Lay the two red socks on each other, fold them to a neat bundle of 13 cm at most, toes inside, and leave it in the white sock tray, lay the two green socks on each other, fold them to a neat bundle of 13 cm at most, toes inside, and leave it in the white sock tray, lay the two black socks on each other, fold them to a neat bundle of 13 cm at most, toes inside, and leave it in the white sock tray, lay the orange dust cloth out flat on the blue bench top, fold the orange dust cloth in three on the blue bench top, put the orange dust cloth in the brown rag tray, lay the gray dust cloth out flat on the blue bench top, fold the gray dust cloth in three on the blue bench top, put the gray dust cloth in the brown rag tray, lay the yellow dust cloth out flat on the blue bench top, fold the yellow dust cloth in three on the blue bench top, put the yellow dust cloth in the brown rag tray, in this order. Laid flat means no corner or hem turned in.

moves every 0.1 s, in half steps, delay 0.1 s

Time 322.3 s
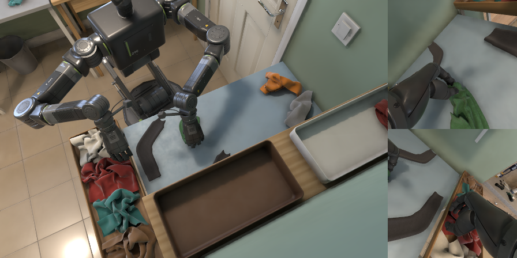C567 R426726329500600500544500410030t515524624i521569625m504570625r488570621l472572609e339700358 L489748345498600506473494596000t516463626i520448626m508449627r487453622l472451609e520692435

L493478523484506496500
L493480525482508496500
L493484527482510496500
L495484528480512496500
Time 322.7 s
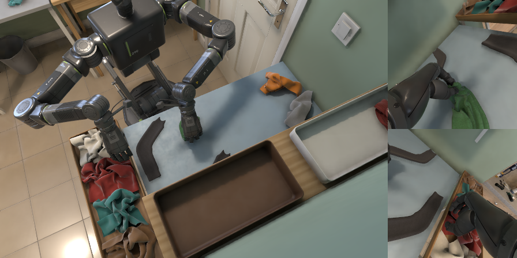C567 R426726329500600500544500410030t515524624i521569625m504570625r488570621l472572609e339700358 L487744349501600494478506597000t516463626i520448626m508449627r487453622l472451609e526690440

L495486530480512496500
L495488532480514496500
L497492532480514498500
L497494532478516498500
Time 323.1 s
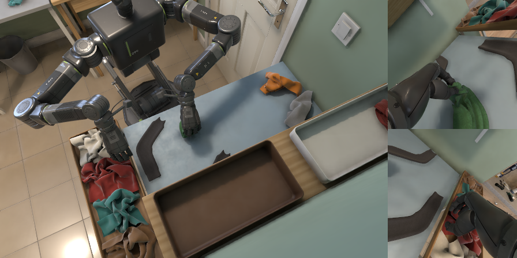C567 R426726329500600500544500410030t515524624i521569625m504570625r488570621l472572609e339700358 L486741353503598481487520597000t516463626i520447626m508449627r487453622l472451609e532690447

L499498532478516500500
L499500532480516500500
L501504532482514500500e526522541
L503506528482514500500
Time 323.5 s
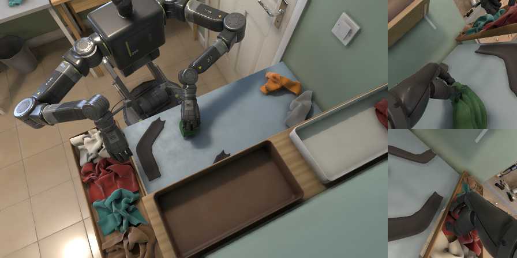C567 R426726329500600500544500410030t515524624i521569625m504570625r488570621l472572609e339700358 L486741359501594465498535594000t516462626i520447626m508449627r487453622l472451609e539696457

L503508526484512500500
L504508521488510501500
L502504516492508501500
hold
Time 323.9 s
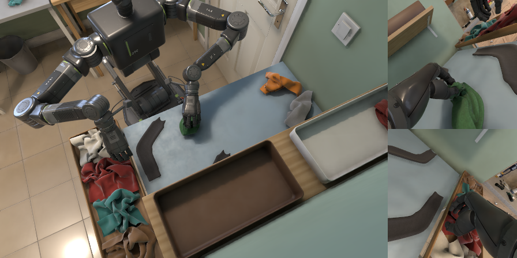C567 R426726329500600500544500410030t515524624i521569625m504570625r488570621l472572609e339700358 L486743363498590457504543590000t516462626i520447626m508449627r487453622l472451609e542700462

L499500506498502500500
hold
hold
hold
L501498506498500500500
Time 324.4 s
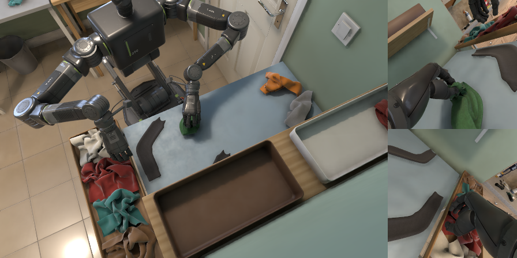C567 R426726329500600500544500410030t515524624i521569625m504570625r488570621l472572609e339700358 L486743363497590456506544590000t516462626i520447626m508449627r487453622l472451609e543701464

L503500510496502500500
L502504514492504501500
L502508516490504501500
L502510516490504501500
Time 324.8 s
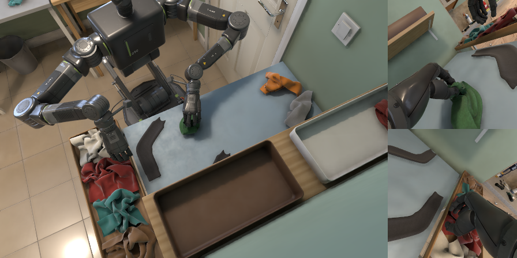C567 R426726329500600500544500410030t515524624i521569625m504570625r488570621l472572609e339700358 L486744365497588453507547588000t516462626i520447626m508449627r487453622l472451609e544703466

L502508516490504501500
L502510516490502501500
L502512516490502501500
L502510514492502501500
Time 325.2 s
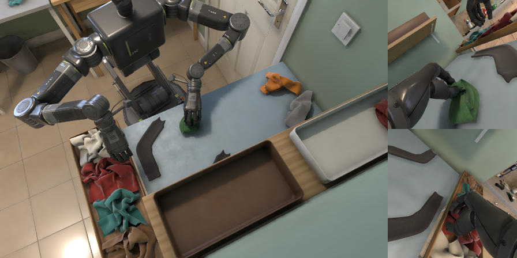C567 R426726329500600500544500410030t515524624i521569625m504570625r488570621l472572609e339700358 L487746368495585447509553585000t516462626i520447626m508449627r487453622l472451609e545709471

L503508512492502501500
L501506510494502501500
L501506508496502502500
L500502504
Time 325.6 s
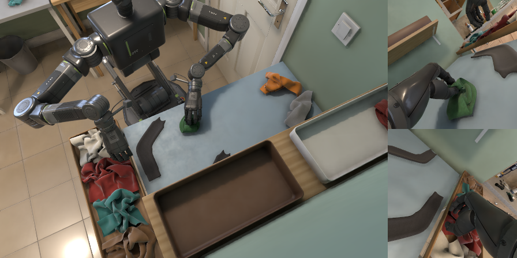C567 R426726329500600500544500410030t515524624i521569625m504570625r488570621l472572609e339700358 L487748369494582444509557582000t516462626i520447626m508449627r487453622l472451609e545714475

L500500502498500500500
L500498502
hold
hold
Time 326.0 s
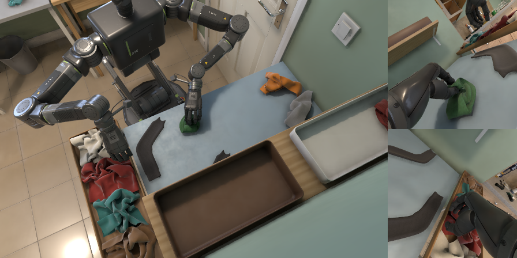C567 R426726329500600500544500410030t515524624i521569625m504570625r488570621l472572609e339700358 L487748369494582443509557581000t516462626i520447626m508449627r487453622l472451609e545716475

Lt502468486i500516493m496511495r500499500l500498500
L501496506t500484493i501502498m496500498r500493500l499492501
L501496508t499504498i500492499m497490498r499480502l499486501
L501494510t499512499i498490499m500487499r500486500l500485500
L501494510t499515500i498488499m500488499r501492499
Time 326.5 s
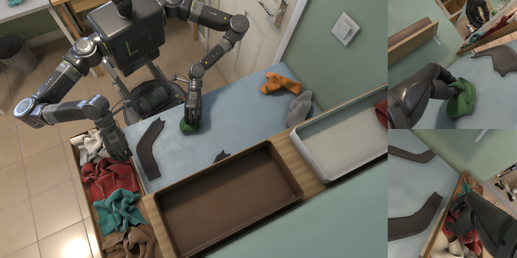C567 R426726329500600500544500410030t515524624i521569625m504570625r488570621l472572609e339700358 L487748370494582443509558581003t516461624i522442626m504443625r487441623l471441610e546715476

L501494510m500492500r501495499l501493499
L501494510t500504500i500496500m500497500l501496500
L501494512t500499500
Lt500499500i500501500
